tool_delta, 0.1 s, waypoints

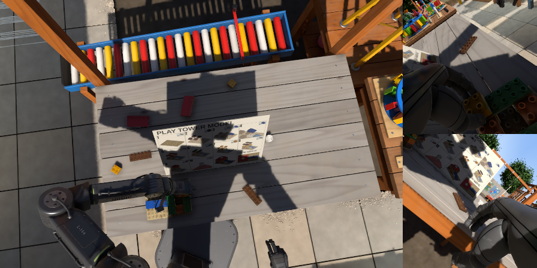R 292 1134 -272, -7 90 43, -14 -43 89, 42, tips 13 12 105, 19 67 106, 5 67 105, -8 34 55, -18 33 50. L -50 1099 -49, 3 98 -18, -99 1 -15, 26, tips 13 -19 104, 20 -58 105, 5 -58 105, -8 -35 47, -18 -35 43. Base. Camera 1933, 1 98 17, 100 -1 0

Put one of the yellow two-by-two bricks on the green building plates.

R500501500500500500501t500500500i500501500m500500500r500500500l500500500 L499500504500500500485t504470489i498517495m499515494r499499501l500500500 B500500500
